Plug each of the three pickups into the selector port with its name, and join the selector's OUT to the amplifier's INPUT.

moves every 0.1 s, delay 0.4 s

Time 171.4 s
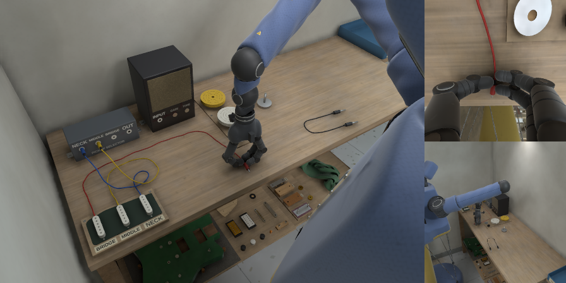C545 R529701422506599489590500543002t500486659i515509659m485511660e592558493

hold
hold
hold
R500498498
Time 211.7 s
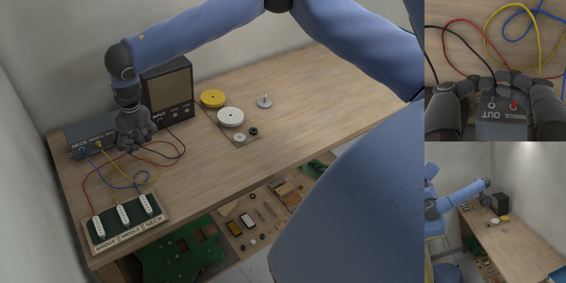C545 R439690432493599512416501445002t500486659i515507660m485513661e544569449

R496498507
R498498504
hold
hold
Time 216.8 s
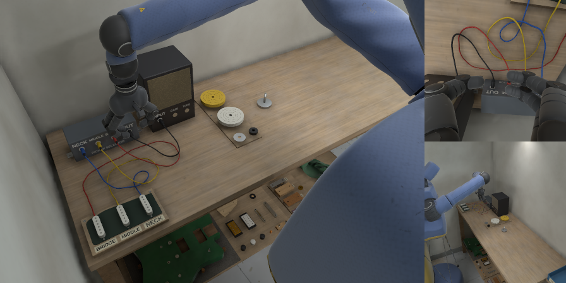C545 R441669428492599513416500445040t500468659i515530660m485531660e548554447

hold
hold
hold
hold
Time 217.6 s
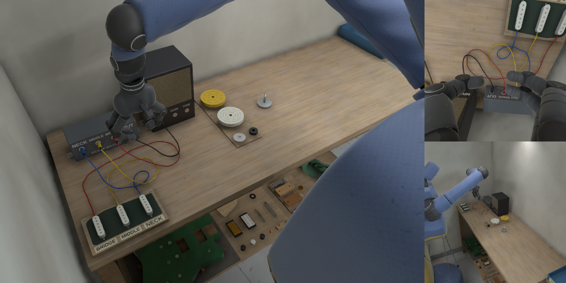C545 R450658414493599512416501445040t500468659i515530660m485531660e552543444

hold
hold
hold
hold
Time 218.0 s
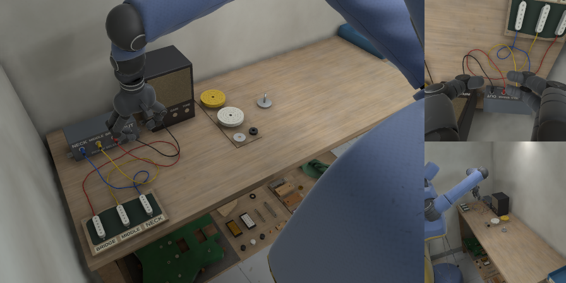C545 R450658414493599512416501445040t500468659i515530660m485531660e552543444

hold
hold
hold
hold
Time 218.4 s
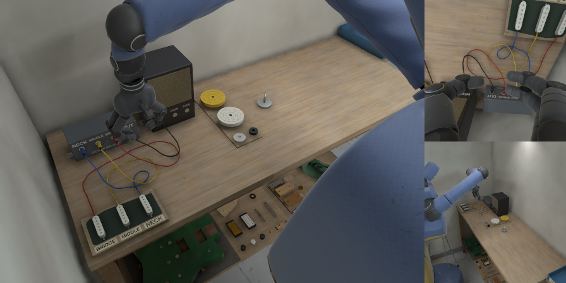C545 R450658414493599512416501445040t500468659i515530660m485531660e552543444

done
